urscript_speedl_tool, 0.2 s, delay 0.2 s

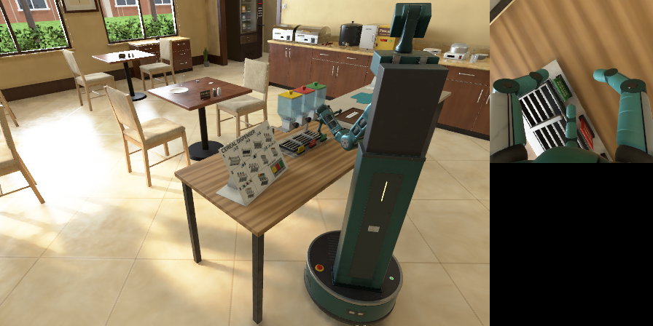R 535 781 1718, 32 91 26, -26 34 -90, 81, tips 0 -49 153, 42 24 153, -42 24 153. Base. Camera 1613, -1 51 86, 100 2 0

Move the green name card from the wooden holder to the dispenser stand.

speedl(in_tool([0.114, 0.060, -0.027, -0.19, -0.17, -0.05]), a=5)
rq_move(110)
set_thumb([0.000, 0.000, 0.000])
set_index([0.000, 0.000, 0.000])
set_middle([0.000, 0.000, 0.000])
set_base([0.000, 0.000, 0.00])
